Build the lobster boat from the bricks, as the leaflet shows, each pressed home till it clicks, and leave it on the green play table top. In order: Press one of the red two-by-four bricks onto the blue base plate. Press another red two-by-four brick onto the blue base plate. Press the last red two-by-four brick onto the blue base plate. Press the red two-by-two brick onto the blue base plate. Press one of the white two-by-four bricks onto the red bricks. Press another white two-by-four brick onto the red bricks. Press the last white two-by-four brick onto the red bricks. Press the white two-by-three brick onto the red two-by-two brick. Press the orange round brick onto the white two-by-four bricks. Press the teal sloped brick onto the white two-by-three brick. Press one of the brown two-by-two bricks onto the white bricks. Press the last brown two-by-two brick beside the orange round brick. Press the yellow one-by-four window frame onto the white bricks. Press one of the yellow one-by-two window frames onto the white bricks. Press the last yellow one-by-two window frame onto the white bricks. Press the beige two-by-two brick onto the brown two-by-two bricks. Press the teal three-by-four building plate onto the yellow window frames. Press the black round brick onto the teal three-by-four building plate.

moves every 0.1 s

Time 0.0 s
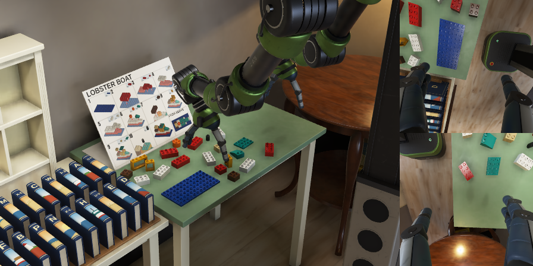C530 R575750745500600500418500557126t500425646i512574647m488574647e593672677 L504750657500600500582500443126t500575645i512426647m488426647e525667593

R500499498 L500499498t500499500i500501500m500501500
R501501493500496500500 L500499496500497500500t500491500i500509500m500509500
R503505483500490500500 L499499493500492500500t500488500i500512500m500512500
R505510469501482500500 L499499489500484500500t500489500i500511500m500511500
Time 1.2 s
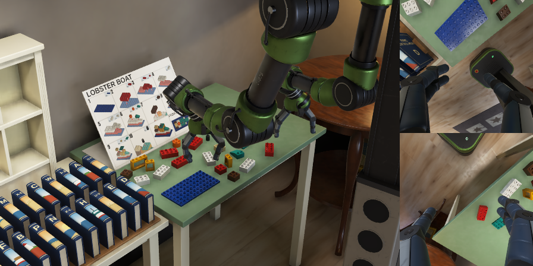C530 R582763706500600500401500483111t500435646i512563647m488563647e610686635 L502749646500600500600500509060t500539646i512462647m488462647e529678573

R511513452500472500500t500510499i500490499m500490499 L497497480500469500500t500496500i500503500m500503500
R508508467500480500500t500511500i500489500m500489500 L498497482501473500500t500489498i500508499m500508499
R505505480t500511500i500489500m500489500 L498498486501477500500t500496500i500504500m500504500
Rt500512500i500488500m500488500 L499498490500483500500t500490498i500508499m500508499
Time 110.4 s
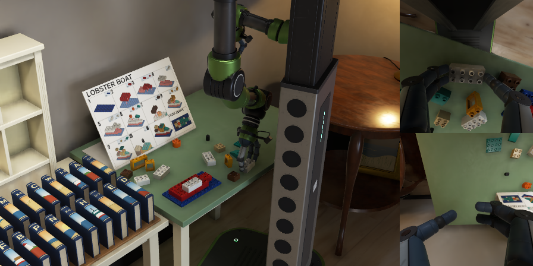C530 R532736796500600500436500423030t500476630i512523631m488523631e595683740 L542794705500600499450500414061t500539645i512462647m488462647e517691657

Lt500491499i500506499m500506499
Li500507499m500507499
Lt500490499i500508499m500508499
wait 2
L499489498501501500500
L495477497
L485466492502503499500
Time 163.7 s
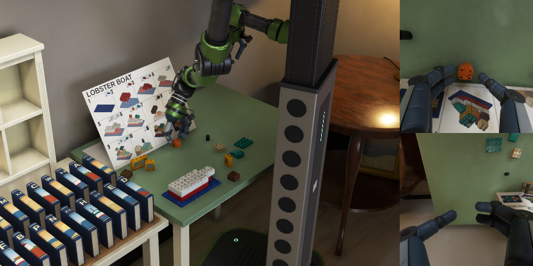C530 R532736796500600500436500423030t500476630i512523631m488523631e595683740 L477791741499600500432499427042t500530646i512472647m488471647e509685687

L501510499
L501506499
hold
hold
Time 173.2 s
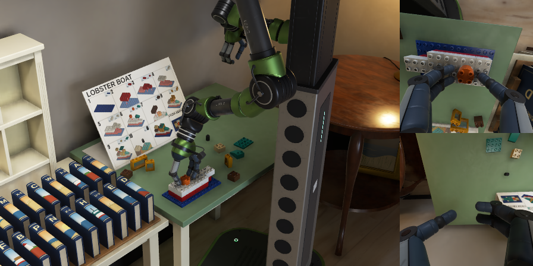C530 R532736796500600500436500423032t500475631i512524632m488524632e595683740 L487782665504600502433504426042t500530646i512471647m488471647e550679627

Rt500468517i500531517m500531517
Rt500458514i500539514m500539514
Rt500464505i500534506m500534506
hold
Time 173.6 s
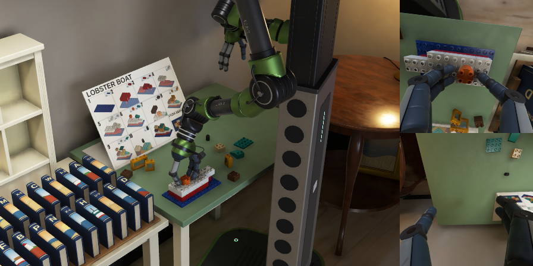C530 R532736796500600500436500423118t500431647i512566648m488566648e595683740 L487782665504600502433504426042t500530646i512471647m488471647e550679627

Rt500491498i500512498m500511498
Rm500506499
hold
R500504495499501500500t500509500i500491500m500491500 L499494500
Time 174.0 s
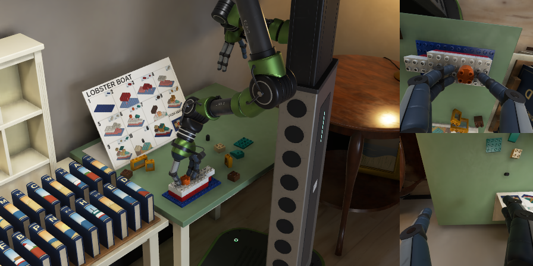C530 R532736796500600500436500423126t500426645i512573647m488574647e595683740 L487782665504600502433504426042t500530646i512471647m488471647e550679627

R500511486499502500500t500512500i500488500m500488500 L499483500500499500500
R500521473499504500500t500511500i500489500m500489500 L495472498499496501500
R500530460499505500500t500511499i500490499m500490499 L491466496499492502500
R501537451499506500500t500511500i500489500m500489500 L482462493498485502500
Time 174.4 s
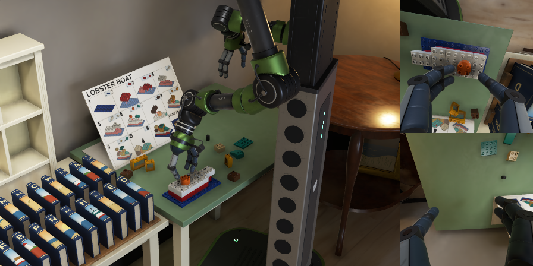C530 R531742787500600499433500425100t500441646i512558647m488558647e599682743 L485774664502600501437503422042t500530646i512471647m488471647e552678626

R501542446498506501500t500511500i500489500m500489500 L473458490498477502500
R502545443497505502500t500512500i500488500m500488500 L466456487498471502500
R503546443496504503500t500512500i500488500m500488500 L462456484499468502500
R504546442495504502500t500512500i500488500m500488500 L463460484499469501500i500501500
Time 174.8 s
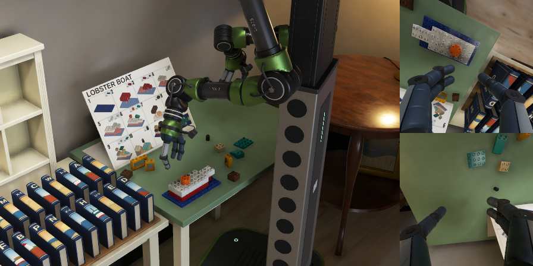C530 R532756770498600498430497429071t500456646i512544647m488544647e604681755 L476761660500600501462500407042t500530646i512471647m488471647e555680636

R504545441495505502500t500512500i500488500m500488500 L468465485500473500500
R504543440495505500500t500512500i500488500m500488500 L477474489500480500500
R503542438495506499500t500502500i500499500m500499500 L486484493
R503540437494507496500t500505499i500496499m500496499
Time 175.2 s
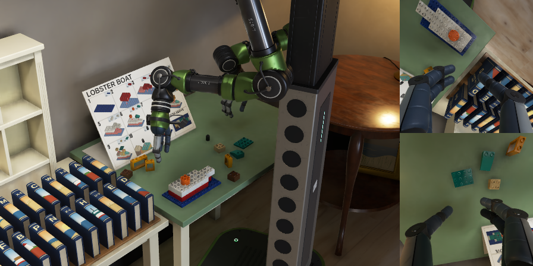C530 R533769752498600494426494433052t500466646i512534647m488534647e599683768 L468753657500600501482501402042t500530646i512471647m488471647e552683645

R503537435493509494500t500501500i500499500m500499500
R503535436493510491500t500505499i500496499m500496499
R502533438492511489500t500503500i500497500m500497500
R501531447493510489500t500502500i500498500m500498500
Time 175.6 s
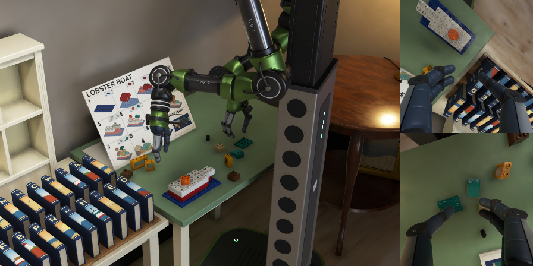C530 R534781733505599488419497441044t500470645i512531646m488531646e585687771 L468753657500600500483500401042t500530646i512471647m488471647e551683646

R501529460494508491500t500505500i500496500m500496500
R500523474495505494500t500501500i500499500m500499500
R500516486t500504500i500497500m500497500
Rt500498500i500500501m500500501
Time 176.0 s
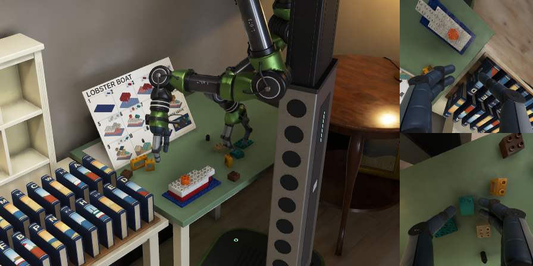C530 R534787725511598483416500446039t500473645i512528646m488528646e576689766 L468753657500600500483500401042t500530646i512471647m488471647e551683646

hold
hold
hold
Rm500500499
Ri500500499
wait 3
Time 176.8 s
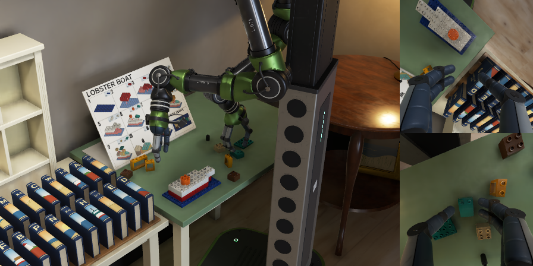C530 R534788724511598482416500446042t500470645i512529646m488529646e575690766 L468753657500600500483500401042t500530646i512471647m488471647e551683646

hold
hold
R501500501
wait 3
R501505500
R501510500
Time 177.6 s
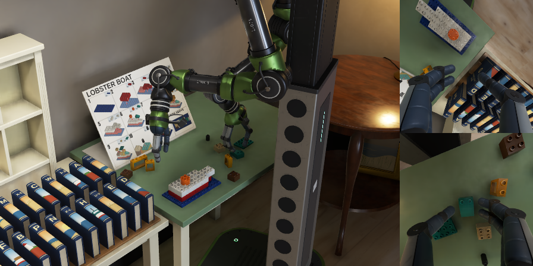C530 R535788725511598482416500446042t500470645i512529646m488529646e575690766 L468753657500600500483500401042t500530646i512471647m488471647e551683646

R501515500
R501517500
R500514500
R500511500
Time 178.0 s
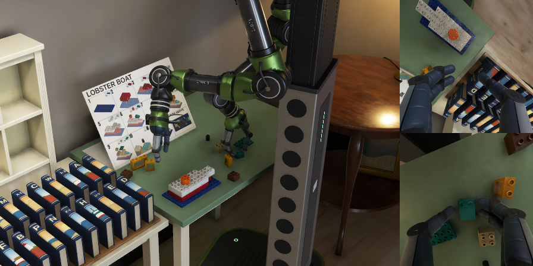C530 R535793725511598482416500446042t500470645i512529646m488529646e573690764 L468753657500600500483500401042t500530646i512471647m488471647e551683646

hold
hold
hold
Rt500504500i500497500m500497500
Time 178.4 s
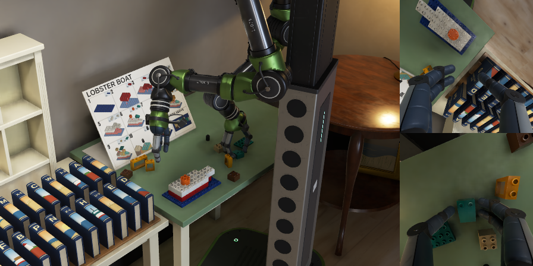C530 R535795725511598482416500446042t500470645i512529646m488529646e572690764 L468753657500600500483500401042t500530646i512471647m488471647e551683646

Ri500496500m500496500
Rt500504500i500496500
Rt500504500i500496500m500496500
Rt500504500i500496500m500496500
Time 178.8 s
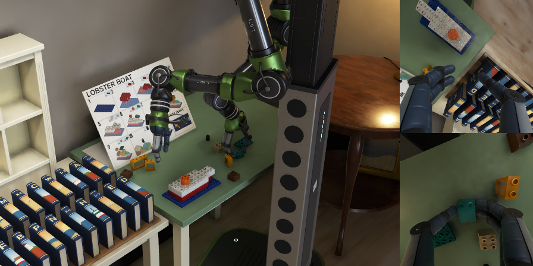C530 R535795725511598482416500446032t500476645i512524646m488524646e572690764 L468753657500600501483500401042t500530646i512471647m488471647e551683646

Rt500504500i500496500m500496500
R501500500t500501500i500496500m500496500
Rt500501500i500499500m500499500
Rt500505498i500498499m500498499
Rt500509497i500495498m500495498
hold
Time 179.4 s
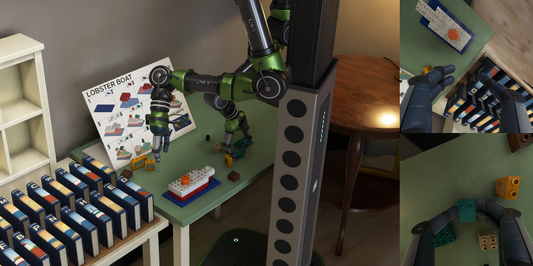C530 R535795725511598482416500446028t500478645i512523646m488523646e572690764 L468753657500600501483500401042t500530646i512471647m488471647e551683646

Ri500494499m500494499
hold
hold
R499488499501501500500
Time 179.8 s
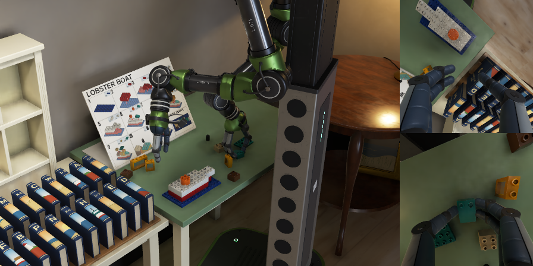C530 R535795725511598482416500446028t500478645i512522646m488523646e572690764 L468753657500600501483500401042t500530646i512471647m488471647e551683646

R497476496503503501500
R491465489506510502500
R485461481509517503500
R478463471511525504500
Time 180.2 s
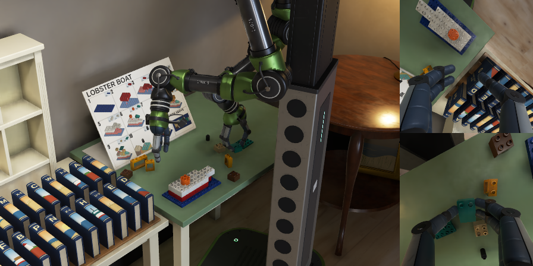C530 R532785721507599488410501456027t500478645i512522647m488523646e574690765 L468753657500600500483500401042t500530646i512471647m488471647e551683646

R473469465511530504500
R471478460508534504500
R469485458505536503500
R469491457503537502500
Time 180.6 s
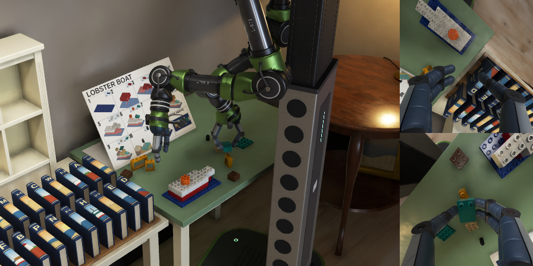C530 R522778709500600496401499490027t500478645i512522647m488523646e568690762 L468753657500600501483500401042t500530646i512471647m488471647e551683646

R468494456501537502500
R468497457499537502500
R469498457497537502500
R470498458495537503500
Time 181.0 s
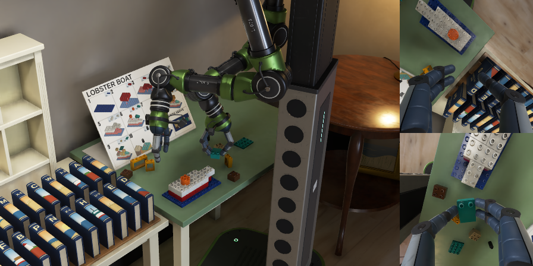C530 R512777696496600496404497529027t500478645i512522647m488523646e561690755 L468753657500600501483500401042t500530646i512471647m488471647e551683646

R470498460493536504500
R473499463491534506500
R476502468490530506500
R482508476491523506500
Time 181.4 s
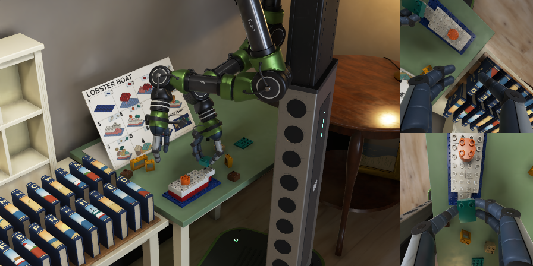C530 R504777684489599491420497561027t500478645i512522647m488523646e557690752 L468753657500600501483500401042t500530646i512471647m488471647e551683646

R487513484492516505500
R493513491
R497509496
hold
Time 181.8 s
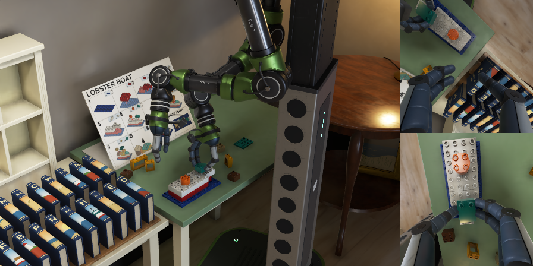C530 R501781681485598487427498569027t500478645i512522647m488523646e557690752 L468753657500600501483500401042t500530646i512471647m488471647e551683646

hold
hold
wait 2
Rt500506499i500493498m500493498
hold
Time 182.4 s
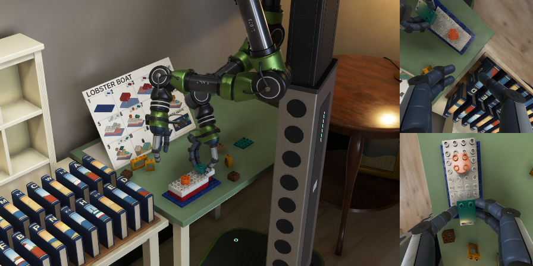C530 R501781681484598487427498569028t500478645i512522646m488522646e557690752 L468753657500600501483500401042t500530646i512471647m488471647e551683646

hold
R502502499500502502500t500515495i500488496m500488496
R504504499500502503500t500525489i500481492m500481492
R504505499500502503500t500529486i500477491m500477491
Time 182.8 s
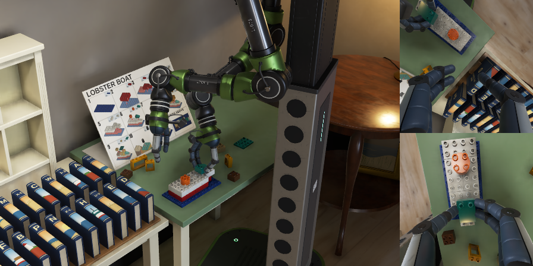C530 R502782680482598487428496570026t500479645i512521646m488521646e557690752 L468753657500600501483501401042t500530646i512471647m488471647e551683646

Rt500529486i500476490m500476490
hold
Rt500528487
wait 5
R500500500499500499500
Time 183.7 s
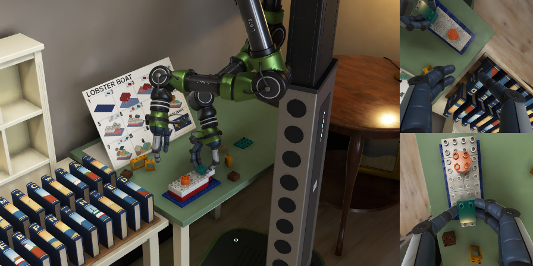C530 R502782680481597487429496570025t500479644i512521646m488521646e558690752 L468753657500600501483500401042t500530646i512471647m488471647e551683646

R500501500498500498500
R500502500
R501504500
R501505501500499499500
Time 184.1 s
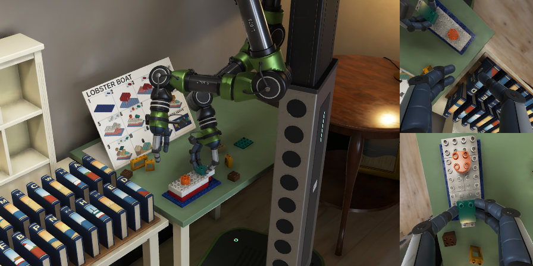C530 R502783680483597485429498570025t500479644i512521646m488521646e557690752 L468753657500600501483500401042t500530646i512471647m488471647e551683646

R502508501
R503512503
R504516504
R505516504
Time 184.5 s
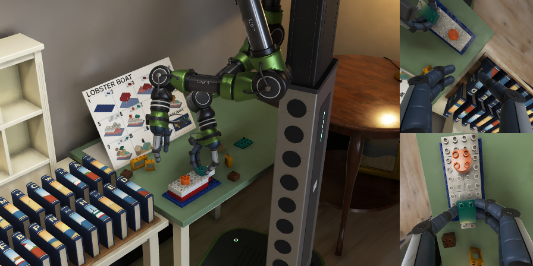C530 R502784680483597485428498570025t500480644i512522646m488522645e556690751 L468753657500600500483500401042t500530646i512471647m488471647e551683646

Rt500528486i500477491m500477492
hold
hold
hold
R504515505500500501500
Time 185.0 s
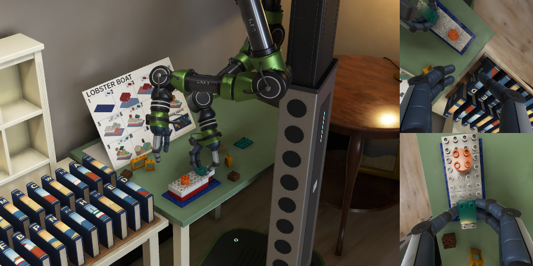C530 R502784680483597484428498570025t500480643i512522645m488522645e556690751 L468753657500600501483500401042t500530646i512471647m488471647e551683646

R505516505499500502500
R505516506499500502500
hold
hold
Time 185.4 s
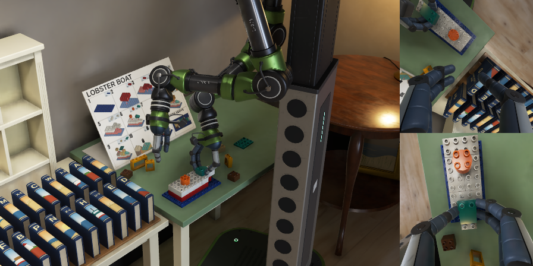C530 R502784680480596482428498570025t500481642i512522645m488522645e558690753 L468753657500600500483500401042t500530646i512471647m488471647e551683646

hold
hold
R503506503
R501498502t500521492i500482494m500482494
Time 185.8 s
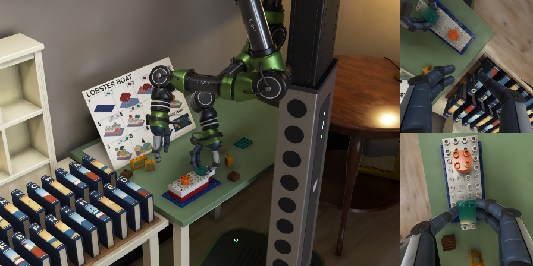C530 R502784680480596482429498570025t500480643i512522645m488522645e558690753 L468753657500600501483500401042t500530646i512471647m488471647e551683646

R501496501501500499500t500507498i500494499m500494499
Rt500499500i500501500m500501500
Rt500499499i500502500m500502500
Rt500498500i500503500m500503500
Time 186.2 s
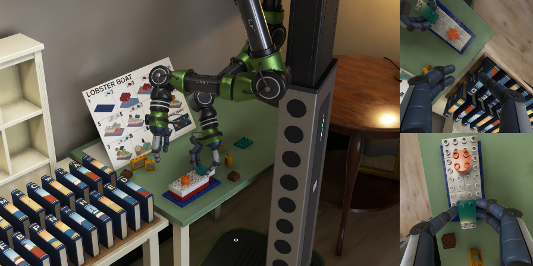C530 R502784680481597483429498570030t500478643i512525646m488525646e558690753 L468753657500600501483500401042t500530646i512471647m488471647e551684646

Rt500498500i500503500m500503500
R500499500t500498500
Rt500498500i500502500m500502500
Rt500496501i500502500m500502500
Rt500495502
Rt500495502i500502501m500502501
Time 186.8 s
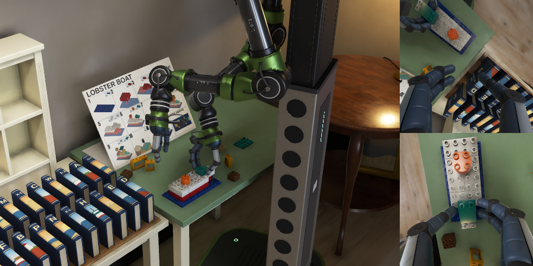C530 R502783680481597483429498570038t500473644i512528646m488528646e558690753 L468753657500600501483500401042t500530646i512471647m488471647e551683646

hold
hold
R501489504501498500500t500499500 L496506506500494500500
R502480509503495499500 L490513512500487500500
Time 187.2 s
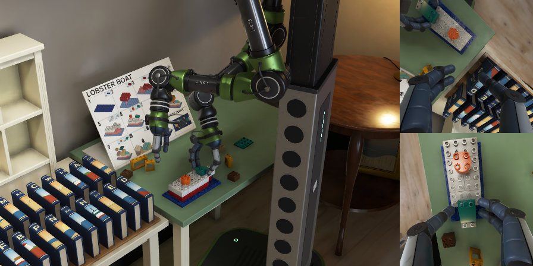C530 R502782681481597483428498569043t500470645i512530647m488530647e558690753 L467754657500600501485501401042t500530646i512471647m488471647e551684646

R503475519505487497500 L482522521500478500500
R505477530508480495500 L475528527500471500500
R506483540510473495500 L471531533500467500500
R507488547511468495500 L469533535501464500500
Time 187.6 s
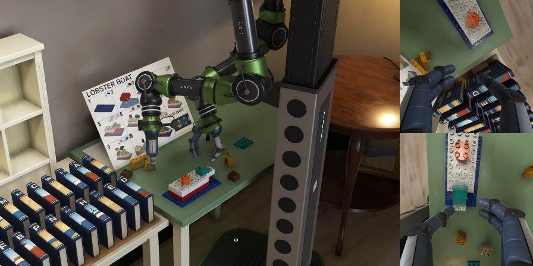C530 R504775690488598487415496553043t500470645i512530647m488530647e560690755 L460762665499600501515501401042t500530646i512471647m488471647e538688649

R509493553510465497500 L468533536501463500500
R510495556509463499500t500504501i500495500m500495500 L468533535502463501500
R512496559507462502500i500494500m500494500 L469532536502463501500
R513496561506462504500t500505500 L470531536501463501500
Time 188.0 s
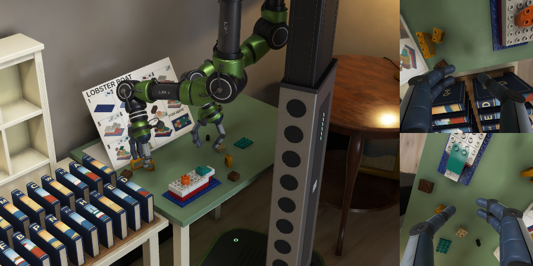C530 R506773707491599492402493516036t500473646i512525647m488525647e562691757 L450773677498600502552503415042t500530646i512471647m488471647e520691657

R514496563505462507500t500506500i500495500m500494500 L471528536500463500500
R515496565504463508500t500509497i500494498m500494498 L472524533500463499500
R516495567505463508500t500503500i500497500m500497500 L473520527500464498500
R516493569505462507500t500508497i500493498m500493498 L474517521500466498500
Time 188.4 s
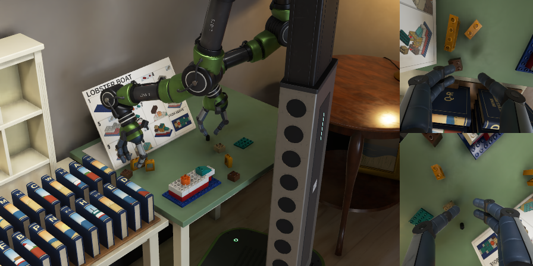C530 R510772727487599491404485477024t500479645i512520646m488520646e573690763 L441781687498600500581502441042t500530646i512471647m488471647e501689665

R515489570506462505500t500498501i500501501m500501501 L479518514500473498500
R514485569507462502500t500498501 L485519508500480499500
R513479568508462499500i500503501m500503501 L492515504
R513475567509462497500i500501500 L496510502500494500500
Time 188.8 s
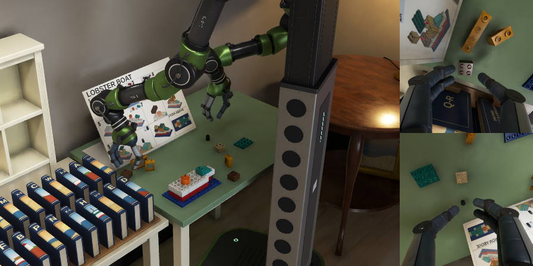C530 R513767748488599491421485440025t500479645i512521647m488521647e585688765 L436786689500600500591500459042t500530646i512471647m488471647e489685669

R512472565509462494500
R512471564509463493500
R511472561509464493500
R511474557508465494500
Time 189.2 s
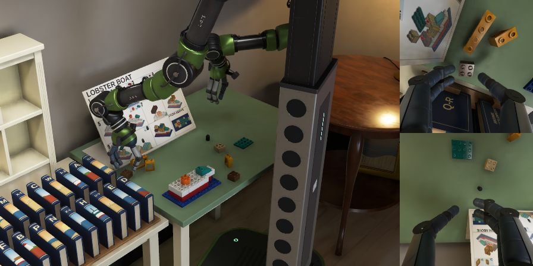C530 R516759767496600495449494414025t500478645i512521647m488521647e593686761 L435787690500600500592500460042t500530646i512471647m488471647e487685670

R510478548507470495500
R508482537505475497500
R506488524503483499500
hold
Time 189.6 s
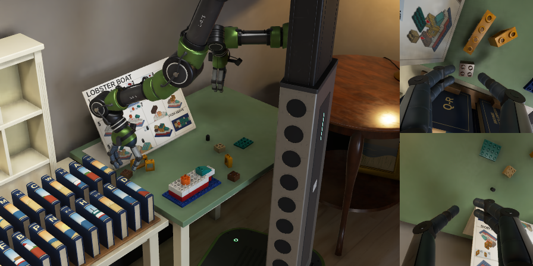C530 R518754778500600499473499404025t500478645i512521647m488521647e598684756 L435787690500600500592500460042t500530646i512471647m488471647e487685670

hold
hold
hold
R500500500501500500500
hold
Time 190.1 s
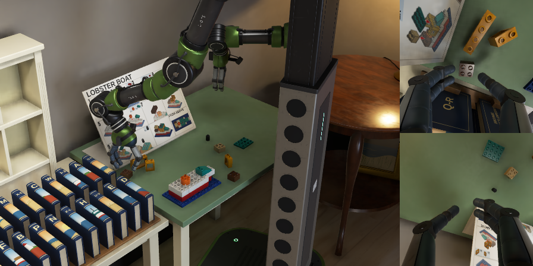C530 R519753779500600500475500403025t500478645i512521647m488521647e599684755 L435787690500600500592500460042t500530646i512471647m488471647e487685670

hold
hold
hold
L502499499
hold
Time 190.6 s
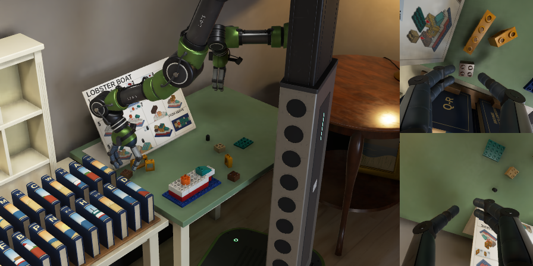C530 R518753779500600500475500403025t500478645i512521647m488521647e599684755 L436787690500600500592500460042t500530646i512471647m488471647e487685670

hold
hold
L500505499500501500500
L499511498
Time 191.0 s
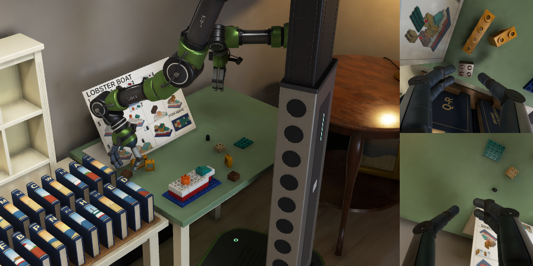C530 R518753779500600500475500403025t500478645i512521647m488521647e599684755 L436788689500600500592500460042t500530646i512471647m488471647e487685670

L499516498500502500500
L500517499
L500514500
L501510500
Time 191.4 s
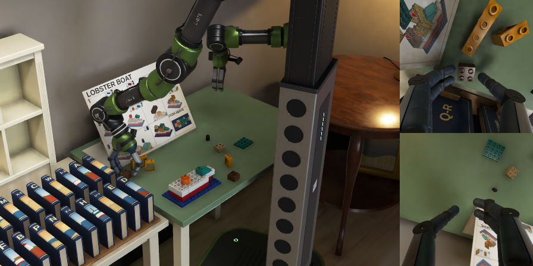C530 R518753779500600500475500403025t500478645i512521647m488521647e599684755 L435793689500600500591500459042t500530646i512471647m488471647e482682672

hold
hold
hold
Lt500496500i500505500m500504500
Lt500495500i500506500m500505500
